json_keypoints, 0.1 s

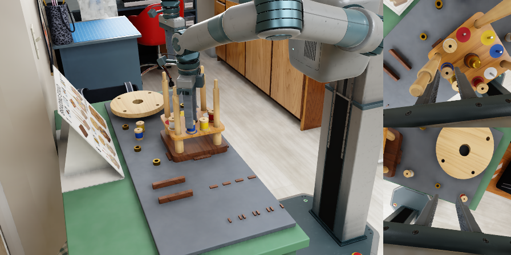R 519 -311 212, 0 0 -100, 21 -98 0, 45. L 585 95 143, 0 0 -100, -51 -86 0, 39. Base. Camera 917 1204 749, -25 -84 -48, -95 31 -5
{"right": {"points": [518.7, -311.0, 332.4, 512.3, -279.5, 212.4, 526.2, -342.8, 212.5]}, "left": {"points": [584.5, 95.4, 262.8, 570.0, 70.2, 142.7, 600.1, 120.4, 142.8]}, "base": [0.0, 0.0, 0.000]}

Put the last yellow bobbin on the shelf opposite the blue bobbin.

{"right": {"points": [542.0, -289.4, 317.2, 534.3, -258.0, 197.2, 550.4, -320.7, 197.2]}, "left": {"points": [579.7, 108.6, 305.0, 565.4, 83.2, 184.9, 595.5, 133.4, 185.0]}, "base": [0.0, 0.1, 0.000]}
